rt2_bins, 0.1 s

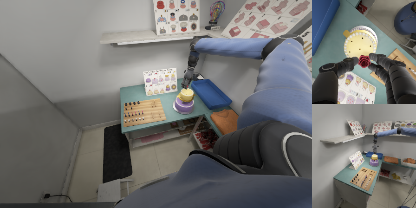R 703 -693 296, 0 1 -100, -33 95 1, 25, tips 0 -26 176, 15 22 178, -15 22 178. Base. Camera 126 -49 912, 60 -32 -73, -48 -88 0

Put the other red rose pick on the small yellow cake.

0 127 125 124 128 128 128 238 128 128 128 128 128 128 128 128 128 128 128 128
